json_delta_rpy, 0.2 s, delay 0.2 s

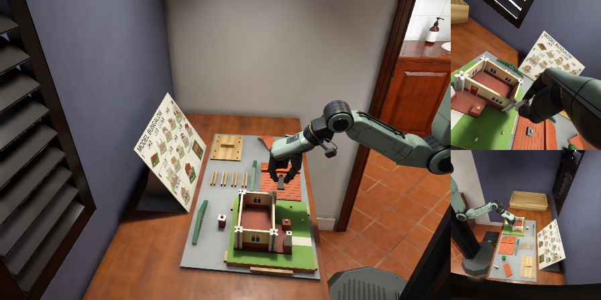R 506 129 167, 3 0 -100, 99 11 3, 2, tips 19 42 149, 21 73 150, 8 54 75, -14 52 67. Base. Camera 419 915 809, 27 -78 -57, -95 -32 -1

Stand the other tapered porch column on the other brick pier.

{"arm": {"position": {"x": -14.1, "y": 29.6, "z": -16.1}, "rotation": {"roll": 0.0, "pitch": -0.3, "yaw": 0.9}, "grip": 0.00}}
